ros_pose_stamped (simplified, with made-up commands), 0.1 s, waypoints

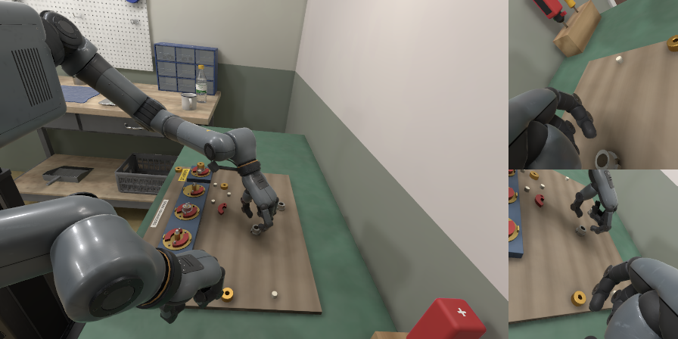R 503 -266 108, 0 0 -100, 69 72 0, 14, tips 18 25 108, 26 68 109, 6 44 75, -13 40 67. L 630 -6 48, 1 -2 -100, -67 74 -2, 21, tips 17 -21 108, 26 -72 109, 6 -44 74, -13 -40 67. Base. Camera 558 -513 512, 8 86 -51, 99 -4 10
right_pose: {position: {x: 0.5033, y: -0.2661, z: 0.1075}, orientation: {x: -0.372, y: -0.928, z: -0.001, w: 0.000}}
right_gripper: {position: 0.0145}
right_thumb: {thumb_x: 0.0175, thumb_y: 0.0248, thumb_z: 0.1076}
right_index: {index_x: 0.0259, index_y: 0.0676, index_z: 0.1087}
right_middle: {middle_x: 0.0056, middle_y: 0.0439, middle_z: 0.0753}
right_ring: {ring_x: -0.0131, ring_y: 0.0400, ring_z: 0.0671}
left_pose: {position: {x: 0.6302, y: -0.0064, z: 0.0481}, orientation: {x: -0.359, y: 0.933, z: -0.010, w: 0.004}}
left_gripper: {position: 0.0210}
left_thumb: {thumb_x: 0.0171, thumb_y: -0.0207, thumb_z: 0.1079}
left_index: {index_x: 0.0263, index_y: -0.0725, index_z: 0.1093}
left_middle: {middle_x: 0.0056, middle_y: -0.0441, middle_z: 0.0745}
left_ring: {ring_x: -0.0131, ring_y: -0.0401, ring_z: 0.0667}
base: {forward: 0.0000, left: 0.0000, turn_left: 0.000}

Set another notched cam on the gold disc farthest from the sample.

right_pose: {position: {x: 0.5024, y: -0.2659, z: 0.1081}, orientation: {x: -0.372, y: -0.928, z: -0.001, w: 0.000}}
right_gripper: {position: 0.0144}
right_thumb: {thumb_x: 0.0175, thumb_y: 0.0254, thumb_z: 0.1071}
right_index: {index_x: 0.0257, index_y: 0.0677, index_z: 0.1087}
right_middle: {middle_x: 0.0056, middle_y: 0.0439, middle_z: 0.0754}
right_ring: {ring_x: -0.0131, ring_y: 0.0400, ring_z: 0.0666}
left_pose: {position: {x: 0.6348, y: -0.0073, z: 0.0438}, orientation: {x: -0.344, y: 0.939, z: -0.013, w: 0.006}}
left_gripper: {position: 0.0219}
left_thumb: {thumb_x: 0.0170, thumb_y: -0.0208, thumb_z: 0.1079}
left_index: {index_x: 0.0266, index_y: -0.0728, index_z: 0.1092}
left_middle: {middle_x: 0.0056, middle_y: -0.0441, middle_z: 0.0746}
left_ring: {ring_x: -0.0131, ring_y: -0.0401, ring_z: 0.0668}
base: {forward: 0.0001, left: 0.0000, turn_left: 0.000}
